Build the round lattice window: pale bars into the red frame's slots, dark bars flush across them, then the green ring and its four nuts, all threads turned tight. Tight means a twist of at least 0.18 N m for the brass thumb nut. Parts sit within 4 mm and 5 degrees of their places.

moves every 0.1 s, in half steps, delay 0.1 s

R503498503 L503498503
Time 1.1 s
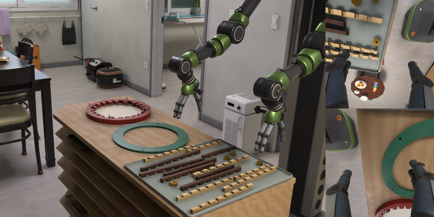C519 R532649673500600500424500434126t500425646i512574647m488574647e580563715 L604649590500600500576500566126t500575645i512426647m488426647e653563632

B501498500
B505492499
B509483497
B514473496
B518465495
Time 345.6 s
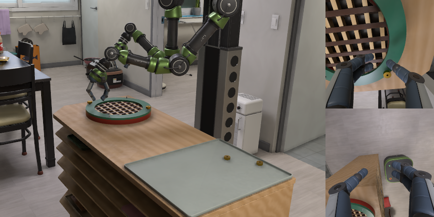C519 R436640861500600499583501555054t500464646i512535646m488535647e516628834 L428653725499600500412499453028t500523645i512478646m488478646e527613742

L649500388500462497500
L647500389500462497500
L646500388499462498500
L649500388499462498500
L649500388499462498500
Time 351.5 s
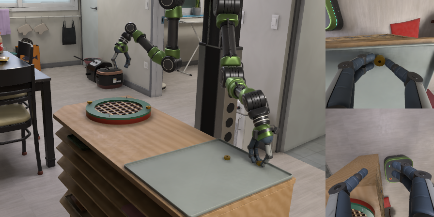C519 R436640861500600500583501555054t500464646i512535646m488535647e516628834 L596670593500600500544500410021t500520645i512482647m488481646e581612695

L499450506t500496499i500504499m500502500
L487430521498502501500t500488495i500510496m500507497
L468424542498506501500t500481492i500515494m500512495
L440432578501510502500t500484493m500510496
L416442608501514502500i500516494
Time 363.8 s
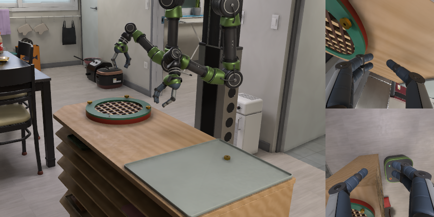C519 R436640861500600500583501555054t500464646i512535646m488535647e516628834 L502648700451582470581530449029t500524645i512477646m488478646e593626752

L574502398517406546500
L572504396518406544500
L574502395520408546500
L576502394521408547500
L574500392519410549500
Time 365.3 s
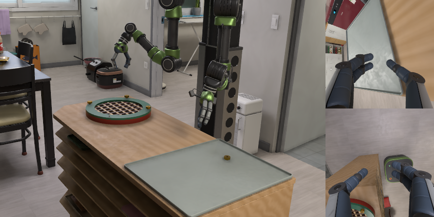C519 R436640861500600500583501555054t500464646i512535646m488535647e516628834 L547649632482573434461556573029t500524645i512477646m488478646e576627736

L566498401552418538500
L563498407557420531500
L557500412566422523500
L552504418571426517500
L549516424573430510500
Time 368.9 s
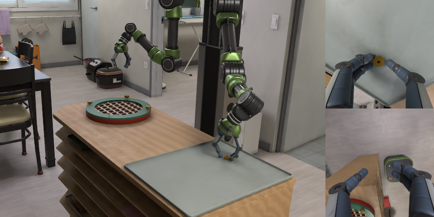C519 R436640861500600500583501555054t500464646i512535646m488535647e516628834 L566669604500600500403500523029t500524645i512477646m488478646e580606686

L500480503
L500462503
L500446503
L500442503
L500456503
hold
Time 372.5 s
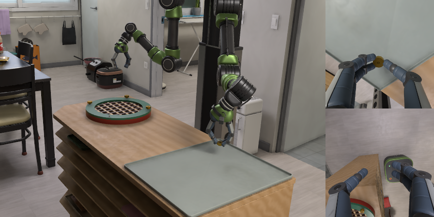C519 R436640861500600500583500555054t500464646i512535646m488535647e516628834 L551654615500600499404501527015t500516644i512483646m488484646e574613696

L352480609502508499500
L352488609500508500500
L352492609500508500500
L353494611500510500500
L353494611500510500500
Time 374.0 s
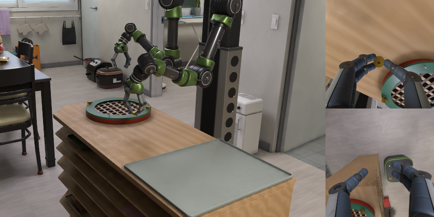C519 R436640861500600500583500555054t500464646i512535646m488535647e516628834 L464650678504600498410504543016t500517645i512484646m488485646e542617721

L359492606498508501500
L384492588498506501500
L413490567
L449494539501504502500
L477498519501502502500
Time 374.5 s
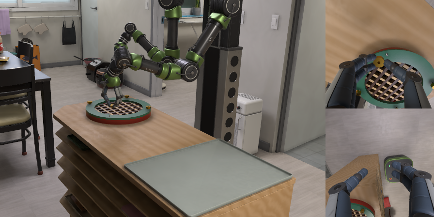C519 R436640861500600500583500555054t500464646i512535646m488535647e516628834 L438649697504600497412505547016t500517645i512484646m488485646e529611725

hold
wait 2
L503500500
hold
Lt500490496
hold
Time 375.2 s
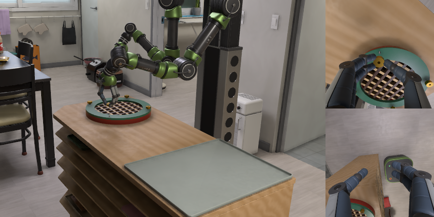C519 R436640861500600500583501555054t500464646i512535646m488535647e516628834 L437649697504600498412505548016t500517645i512484646m488485646e528611725

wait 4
L504498499
hold
hold
L503500497
hold
hold
L503498500
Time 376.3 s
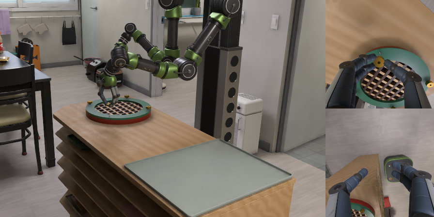C519 R436640861500600500583501555054t500464646i512535646m488535647e516628834 L438649697504600498412505548016t500517645i512484646m488485646e528611725

L503508500
L503526500
L503540500
L503546500
L503542500
L503532500
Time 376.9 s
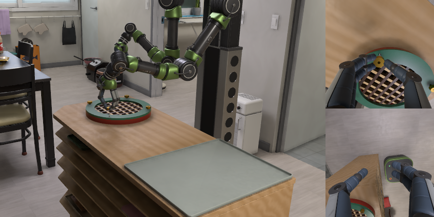C519 R436640861500600500583501555054t500464646i512535646m488535647e516628834 L438655697504600498412505548016t500517645i512484646m488485646e529612725

L503520500
hold
L503504500
hold
hold
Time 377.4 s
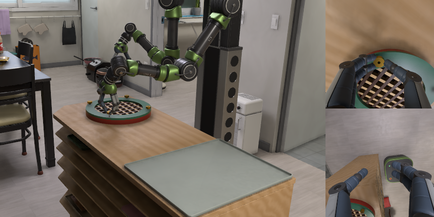C519 R436640861500600500583501555054t500464646i512535646m488535647e516628834 L438659697504600498412505548016t500517645i512484646m488485646e530612725

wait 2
L500500500
L500502500
L500506500
L503510500
L503510500
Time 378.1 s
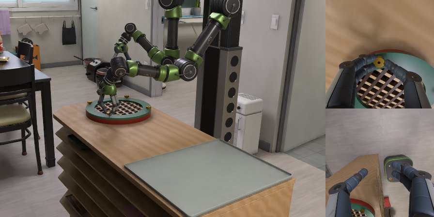C519 R436640861500600500583501555054t500464646i512535646m488535647e516628834 L437660697504600498412505548016t500517645i512484646m488485646e529612725

L503512500
L503510500
L503508500
L503498500
Lt500489496m500510496
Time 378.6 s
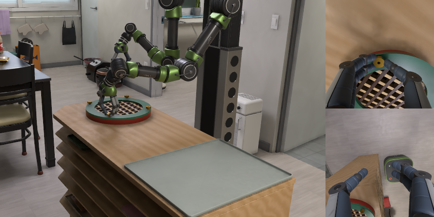C519 R436640861500600499583501555054t500464646i512535646m488535647e516628834 L438661697504600498412504548016t500517644i512484646m488485646e530612725

hold
hold
hold
hold
L503500500503542503500
L503500500505584506500
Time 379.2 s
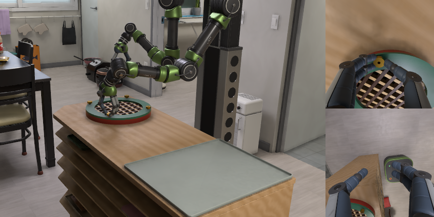C519 R436640861500600500583501555054t500464646i512535646m488535647e516628834 L438661697503600498417504556015t500517644i512484646m488485646e529612725

L503500500508618506500
L503500500507632505500
L503500500504636502500t500488496i500510497
L503500500503630500500
L503500500503596500500
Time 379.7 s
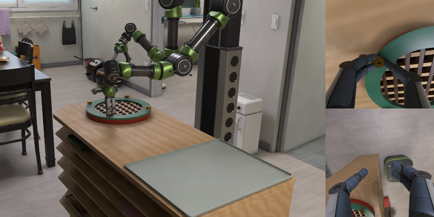C519 R436640861500600500583501555054t500464646i512535646m488535647e516628834 L438662697500600499482501598015t500517645i512485646m488485645e519602718

hold
hold
hold
hold
L501500502
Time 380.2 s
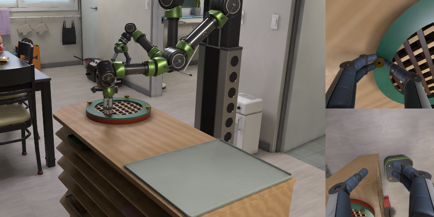C519 R436640861500600500583501555054t500464646i512535646m488535647e516628834 L438662697500600500506500600015t500517645i512485646m488485645e515597717

Lt500494498i500505499m500504499
L501498502t500501500i500501500m500501500
Lt500502500i500499500m500499500
Lt500503500i500497500m500498500
Lt500503500i500496500m500496500
hold
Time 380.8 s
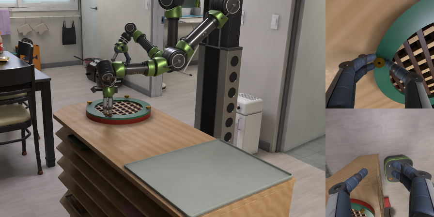C519 R436640861500600500583500555054t500464646i512535646m488535647e516628834 L438661697500600500506500600021t500521645i512482646m488482646e515597717

L503492500t500501500
L504482499
L504470499i500499500m500499500
L504464499t500501500i500498500m500498500
L503468500
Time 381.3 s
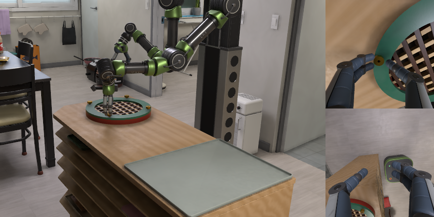C519 R436640861500600500583501555054t500464646i512535646m488535647e516628834 L438657698500600500506500600026t500522645i512479646m488479646e515598717

L503478500
Li500499500m500499500
Lt500501500
hold
hold
R503498500
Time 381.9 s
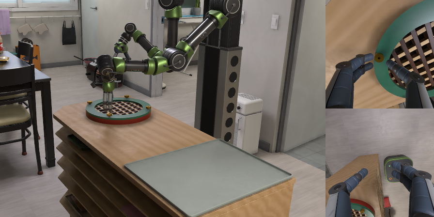C519 R436640861500600500583501555054t500464646i512535646m488535647e516628834 L438655698500600500506500600028t500523645i512478646m488478646e515598717

R503488500e500490500 L503488500e497488500
R503474500e500476500 L503474500e497472500
R503462500e500462500 L503462500e497460500
R503462500e500462500 L503462500e497458500
R503474500e500472500 L503474500e497470500
R503486500 L503486500
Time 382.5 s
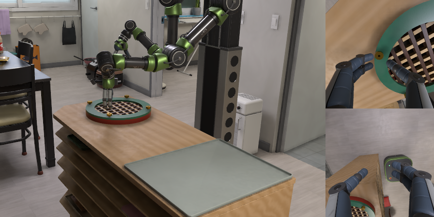C519 R436635861500600500583501555054t500464646i512535646m488535647e516622834 L438650698500600500506500600028t500524645i512478646m488478646e515592717

hold
hold
hold
R501496494501490502500t500508500i500493500m500492500 L503498500500498500500
R500494484501478504500t500512500i500488500m500488500 L503498500500494500500
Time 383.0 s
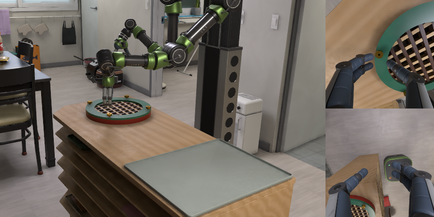C519 R436634861500600500583501556052t500465646i512534646m488534647e516621834 L438649698500600500506500600028t500524645i512478646m488478646e515592717

R496494470503456510500 L503500500500488500500
R494492455506436516500t500504499i500496499m500496499 L503500500500482500500
R492492447512420527500t500503500i500498500m500497500 L503500500500478500500
R493490441516414536500t500504499i500498500m500497499 L503500500500476500500
R493490441521414545500t500509498i500493499m500493499 L504500499500474500500
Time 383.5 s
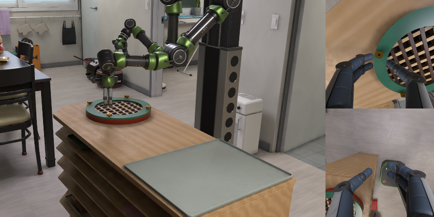C519 R434633854489599502557504582032t500475645i512525646m488524646e518621833 L438649698500600500496500600028t500524645i512478646m488478646e517593717

R494492440524416551500t500501500i500499500m500499500 L504500499498474501500
R493494441528416552500t500498501i500500501 L504500499500474503500
R493496441529416551500i500502501 L502500499500474503500
R492498440534416547500 L503502500501474502500
R490502438537414542500 L501502502500474500500
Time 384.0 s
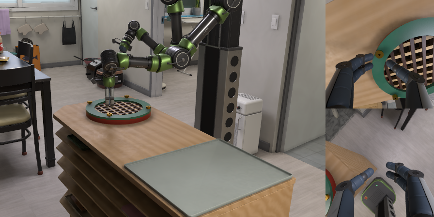C519 R431632841452588503496494600029t500477646i512523647m488522646e530619829 L438650697500600500476500597028t500524645i512478646m488478646e520597718

R488506435542414538500 L500500500500474500500
R488510435545414536500 L500500500500472500500
R486510433548416533500 L503500500500472500500
R488512432550416532500 L503500500500474500500
R487514431553416529500 L503500500500474500500
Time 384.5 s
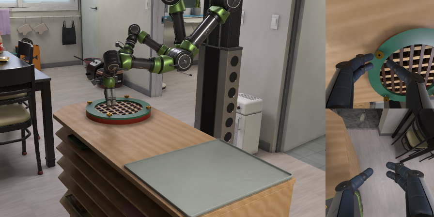C519 R428633829434575495452462579029t500476646i512523647m488522646e535618832 L438650697500600500460500592028t500524645i512478646m488478646e523599719

R487514431556418527500 L503502500500474500500
R484512430557418525500 L503502500500474500500
R484512430559420524500 L503502500498474501500
R484512430561420520500 L500500500498474501500
R485510429562422519500 L501500502500474500500
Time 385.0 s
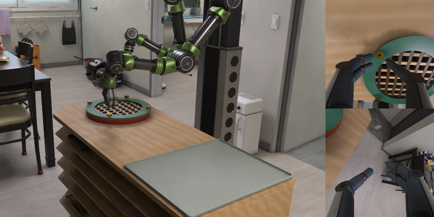C519 R424636813427566482432429515029t500476646i512523647m488522646e532619839 L438651697500600500443500582028t500524645i512478646m488478646e525602721

R485508429563422520500 L501500502500474500500
R485508429563422520500 L502500499501472502500
R484508430563422520500 L503502500501472502500
R484508430564422517500 L503500500498474501500
R484508430564422515500 L503500500498474501500
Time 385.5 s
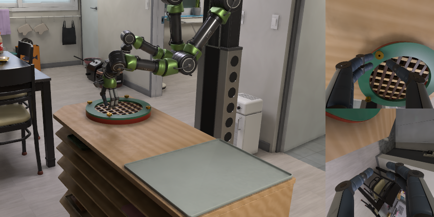C519 R421638800430567473448427455029t500476646i512523647m488522646e523621841 L438651697500600500430500571028t500524645i512478646m488478646e528604722

R484508430564422512500 L501500502500474500500
R482508432566422508500 L501502502500474500500
R482508432565422503500 L501502502500474500500
R484508433564422496500 L503500500500474500500
R483508436564420489500 L502500499500474500500
